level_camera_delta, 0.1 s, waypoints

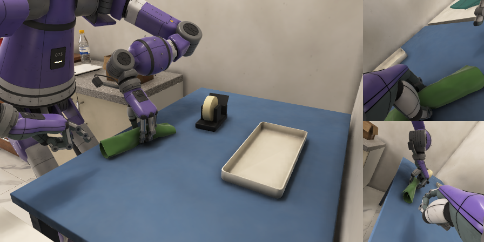R -262 325 526, 20 97 16, 76 -26 60, 0, tips 33 78 94, 29 110 121, 5 40 64, -10 38 59. L -116 378 715, 0 100 0, -70 0 71, 18, tips 14 -25 125, 25 -57 126, 7 -59 126, -10 -40 60. Base. Camera 396, 0 42 91, 100 0 0

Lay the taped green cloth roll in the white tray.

R500499501t500499501i500501500m500500500r500500500 L499501501500499500485t501486497i498507498m499505498r500500499 B500500500
